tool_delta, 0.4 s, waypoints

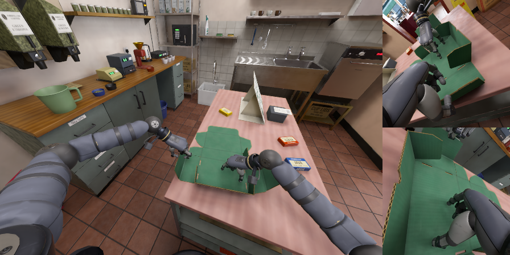R 199 581 342, 1 100 1, -76 0 64, 55, tips 15 -1 125, 15 96 126, 6 43 73, -10 41 65, -22 39 58. L -48 528 399, 10 99 -1, -97 10 21, 14, tips 17 -26 105, 17 -67 108, 6 -43 74, -10 -40 66, -21 -39 59. Base. Camera 597, 0 64 77, 100 0 0

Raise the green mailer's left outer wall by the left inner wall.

R500496515502501500503t500497500i500501499m500500500r500500500l501500499 L498519491505500500499t500500501i500500500m500500500r500500500l500500500 B500500500
